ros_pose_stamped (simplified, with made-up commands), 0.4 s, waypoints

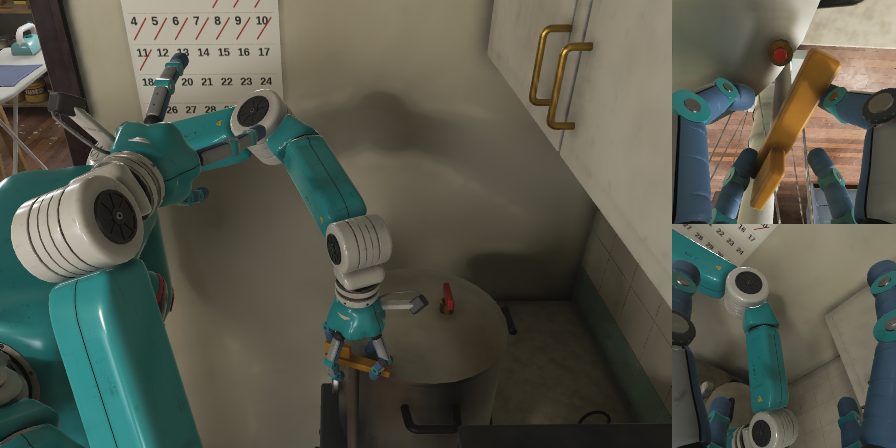R 274 -118 748, 18 98 -7, 98 -18 5, 126, tips 0 -73 123, 72 0 123, 0 72 123, -72 0 123. L 454 -59 351, -1 0 -100, 74 -67 -1, 57, tips 0 35 123, 34 0 123, 0 -35 123, -34 0 123. Camera 424 -700 1007, 0 84 -54, 100 -1 0
right_pose: {position: {x: 0.2738, y: -0.1176, z: 0.7484}, orientation: {x: -0.552, y: -0.480, z: -0.534, w: 0.423}}
right_gripper: {position: 0.1261}
right_thumb: {thumb_x: 0.0000, thumb_y: -0.0725, thumb_z: 0.1232}
right_index: {index_x: 0.0724, index_y: 0.0000, index_z: 0.1233}
right_middle: {middle_x: 0.0000, middle_y: 0.0724, middle_z: 0.1233}
right_ring: {ring_x: -0.0724, ring_y: 0.0000, ring_z: 0.1233}
left_pose: {position: {x: 0.4540, y: -0.0590, z: 0.3511}, orientation: {x: -0.915, y: -0.404, z: 0.003, w: 0.002}}
left_gripper: {position: 0.0571}
left_thumb: {thumb_x: 0.0000, thumb_y: 0.0352, thumb_z: 0.1231}
left_index: {index_x: 0.0342, index_y: 0.0000, index_z: 0.1229}
left_middle: {middle_x: 0.0000, middle_y: -0.0353, middle_z: 0.1234}
left_ring: {ring_x: -0.0341, ring_y: 0.0000, ring_z: 0.1228}

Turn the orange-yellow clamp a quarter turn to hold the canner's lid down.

right_pose: {position: {x: 0.2736, y: -0.1178, z: 0.7484}, orientation: {x: -0.551, y: -0.480, z: -0.535, w: 0.423}}
left_pose: {position: {x: 0.4539, y: -0.0593, z: 0.3510}, orientation: {x: -0.701, y: -0.713, z: 0.000, w: 0.003}}
left_gripper: {position: 0.0533}
left_thumb: {thumb_x: 0.0000, thumb_y: 0.0338, thumb_z: 0.1230}
left_index: {index_x: 0.0345, index_y: 0.0000, index_z: 0.1230}
left_middle: {middle_x: 0.0000, middle_y: -0.0338, middle_z: 0.1227}
left_ring: {ring_x: -0.0345, ring_y: 0.0000, ring_z: 0.1229}
